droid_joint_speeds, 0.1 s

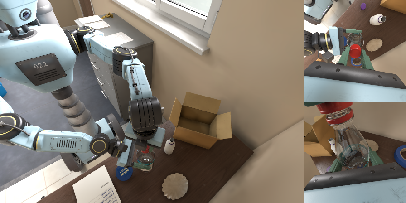R joints 73 -9 -97 47 -150 14 -127, 627 208 123, 63 67 -38, 73 -68 1, 68. L joints 94 13 -78 37 81 -101 150, 619 198 247, 0 1 -100, 80 60 0, 33. Torso joints 277. Camera 777 94 722, -51 39 -77, 58 82 4

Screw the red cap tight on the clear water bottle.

[0.00, -0.01, -0.01, -0.01, 0.01, -0.01, 0.00, 0.41, -0.02, 0.03, 0.03, 0.07, -0.03, 0.00, -1.63, 0.99, 0.000]
